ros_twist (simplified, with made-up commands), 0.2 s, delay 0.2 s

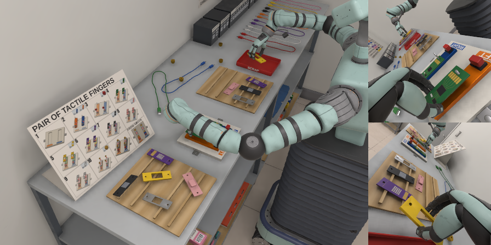R 502 -233 952, 1 2 -100, 49 87 3, 29, tips 12 19 104, 18 60 105, 3 61 105. L 535 359 904, -4 -2 -100, 0 100 -2, 29, tips 13 -19 105, 17 -60 105, 4 -60 105. Base. Camera 87 1226 1847, 36 -64 -68, -86 -50 1

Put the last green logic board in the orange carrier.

right_twist: {linear: {x: 0.000, y: 0.000, z: 0.000}, angular: {x: 0.00, y: 0.00, z: 0.00}}
right_gripper: {position: 0.015}
right_thumb: {thumb_x: 0.000, thumb_y: 0.000, thumb_z: 0.000}
right_index: {index_x: 0.000, index_y: 0.000, index_z: 0.000}
right_middle: {middle_x: 0.000, middle_y: 0.000, middle_z: 0.000}
left_twist: {linear: {x: 0.002, y: -0.001, z: -0.034}, angular: {x: 0.00, y: 0.00, z: 0.00}}
left_gripper: {position: 0.015}
left_thumb: {thumb_x: 0.000, thumb_y: 0.000, thumb_z: 0.000}
left_index: {index_x: 0.000, index_y: 0.000, index_z: 0.000}
left_middle: {middle_x: 0.000, middle_y: 0.000, middle_z: 0.000}
cmd_vel: {linear: {x: 0.000, y: 0.000}, angular: {z: 0.00}}
